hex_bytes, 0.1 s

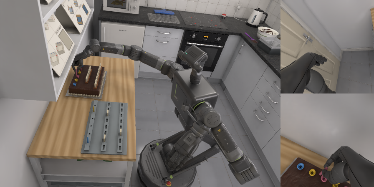R -346 854 1206, -9 97 -22, -100 -9 0, 0, tips 15 38 124, 17 56 125, 7 45 63, -10 43 56, -22 42 51. L 252 741 492, 0 100 1, 75 0 66, 96, tips 15 12 123, 21 -106 124, 4 -106 125, -13 -107 122, -28 -104 102. Base. Camera 999, 8 64 76, 99 -12 0

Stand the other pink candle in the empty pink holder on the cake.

7B88027FD81F803807FF6800800800800800800800800800800800800800800800800800800800800800000800800800800800800800800800800800800800800800800800800
